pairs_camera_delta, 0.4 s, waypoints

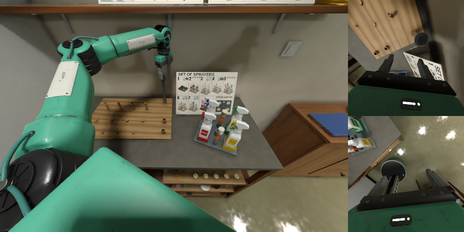R 513 71 200, 0 70 72, 87 35 -34, 110. L -55 -254 717, 0 70 71, 58 -58 57, 68. Base. Head 29 46. Camera 1487, 0 -70 -72

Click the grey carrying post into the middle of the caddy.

R: position x=+1 y=+0 z=+0 | L: position x=-21 y=-37 z=+48 rotation rx=+0.0 ry=-1.4 rz=-0.8 | base forward=+0 left=+0 turn_left=+0.0
